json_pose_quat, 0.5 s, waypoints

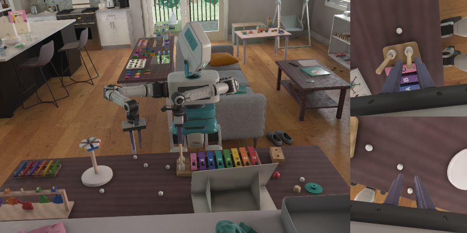R 440 -349 889, 0 0 -100, 19 -98 0, 29. L 439 -98 914, 0 -1 -100, -100 4 0, 32. Base. Camera 1961 -49 1830, -89 -4 -45, -1 100 -7
{"right": {"position": [0.440, -0.349, 0.889], "rotation": [0.001, 0.995, 0.097, 0.001], "gripper": 0.029}, "left": {"position": [0.439, -0.098, 0.914], "rotation": [0.003, 0.691, -0.722, 0.003], "gripper": 0.032}, "base": [0.000, 0.000, 0.000]}

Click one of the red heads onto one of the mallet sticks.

{"left": {"position": [0.451, -0.034, 0.980], "rotation": [0.001, 0.663, -0.748, 0.002], "gripper": 0.056}}
